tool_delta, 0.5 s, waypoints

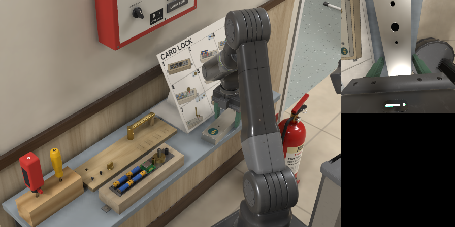R 212 1183 1431, 0 100 0, 81 0 -59, 73. Base. Camera 1204, 0 63 78, 100 -1 0

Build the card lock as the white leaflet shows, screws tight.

R500500500500500500463 B500500500
